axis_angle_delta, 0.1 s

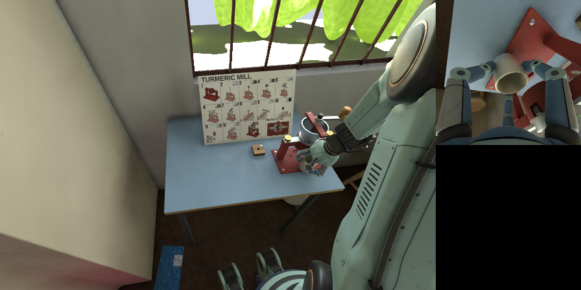R 318 -305 58, 27 -5 -96, 94 -21 28, 51, tips 0 -32 147, 29 17 146, -30 18 147. Base. Camera 49 183 676, 60 -23 -77, -35 -94 0

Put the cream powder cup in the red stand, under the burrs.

position: 0.1 0.1 -0.3; rotation: -0.46 -0.89 -0.02 0.1; gripper: 3.6; thumb: 0.0 1.0 -0.3; index: -1.2 -0.5 -0.4; middle: 1.3 -0.8 -0.4
base: 0.0 0.0 0.0
